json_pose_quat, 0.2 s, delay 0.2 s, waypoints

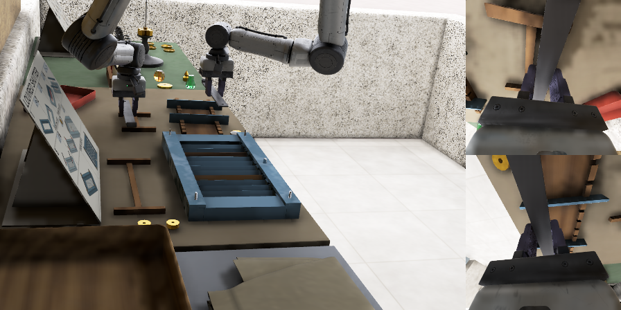R 379 -137 909, 0 0 -100, 32 95 0, 27. L 467 109 840, 0 0 -100, 32 95 0, 27. Base. Camera -1184 841 1412, 77 -53 -36, -53 -84 9
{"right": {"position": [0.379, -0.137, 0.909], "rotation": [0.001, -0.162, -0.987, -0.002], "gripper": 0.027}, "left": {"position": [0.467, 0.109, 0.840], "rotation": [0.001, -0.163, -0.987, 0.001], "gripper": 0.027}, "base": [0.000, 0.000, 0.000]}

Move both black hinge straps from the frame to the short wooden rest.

{"right": {"position": [0.379, -0.136, 0.910], "gripper": 0.000}, "left": {"position": [0.468, 0.108, 0.822], "rotation": [0.000, -0.164, -0.986, 0.002], "gripper": 0.046}}
